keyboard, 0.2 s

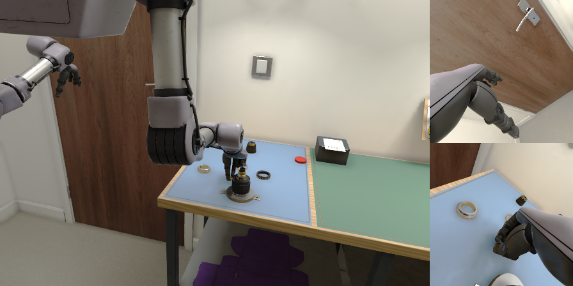R 76 523 921, 0 100 0, 26 0 97, 10, tips 15 32 125, 21 53 125, 5 61 126, -12 42 59, -28 39 54. L -558 292 1137, -25 94 24, -23 18 -96, 96, tips 15 12 123, 26 -105 124, 5 -106 125, -16 -106 122, -40 -102 103. Base. Camera 544, 2 40 92, 100 -5 0

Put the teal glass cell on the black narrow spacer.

R> d1 r17 z17 thumb 0 -5 0 index 1 10 0 middle 0 6 0 ring 0 -1 4 little 0 -1 3
